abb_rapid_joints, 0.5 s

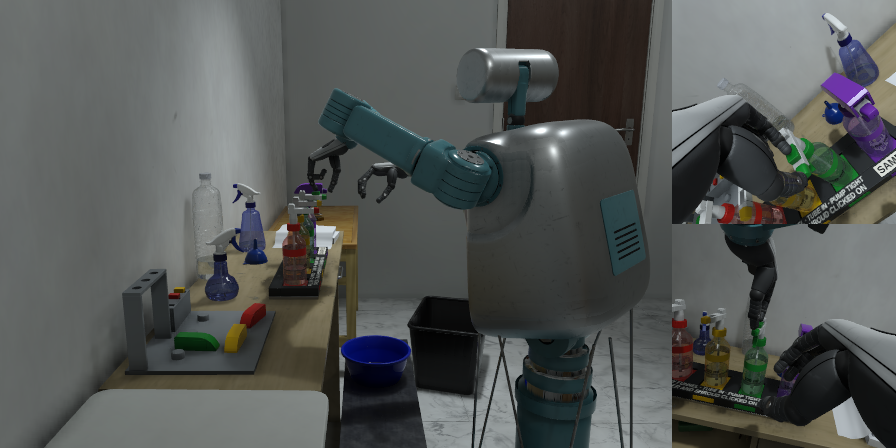R joints 68 32 -41 105 73 -55 27, 577 -28 951, -4 64 -77, 81 47 35, 32, tips 15 24 124, 21 70 125, 4 71 125. L joints 131 12 -107 80 77 -95 104, 636 111 986, 5 5 -100, -75 -66 -7, 15, tips 15 -24 124, 16 -65 124, 7 -43 74. Torso joints 170. Base. Camera -521 1212 1225, 69 -69 -21, -71 -71 -2
T_ROB_R: MoveAbsJ [67.9,32.4,-40.7,105.1,72.9,-55.1,26.7], vmax, fine, tool0;
T_ROB_R: g_MoveTo 31.8;
T_ROB_R: Set_thumb [15.1,23.5,124.2];
T_ROB_R: Set_index [21.4,69.8,125.4];
T_ROB_R: Set_middle [4.0,70.7,125.5];
T_ROB_L: MoveAbsJ [130.6,12.3,-107.3,79.6,77.1,-94.6,104.0], vmax, fine, tool0;
T_ROB_L: g_MoveTo 15.1;
T_ROB_L: Set_thumb [15.4,-24.0,124.3];
T_ROB_L: Set_index [15.6,-64.9,123.9];
T_ROB_L: Set_middle [6.5,-43.3,73.9];
Set_torso [169.7];
Set_base [0.0,0.0,0.0];

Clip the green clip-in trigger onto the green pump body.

T_ROB_R: MoveAbsJ [68.0,32.5,-40.6,105.3,72.9,-55.3,26.9], vmax, fine, tool0;
T_ROB_R: Set_thumb [15.0,23.4,124.2];
T_ROB_R: Set_index [21.4,70.0,125.4];
T_ROB_R: Set_middle [4.0,70.7,125.4];
T_ROB_L: MoveAbsJ [131.0,12.2,-106.2,78.2,78.5,-95.6,101.8], vmax, fine, tool0;
T_ROB_L: g_MoveTo 19.6;
T_ROB_L: Set_thumb [15.5,-23.8,124.3];
T_ROB_L: Set_index [14.9,-73.8,126.3];
T_ROB_L: Set_middle [6.5,-43.4,74.1];
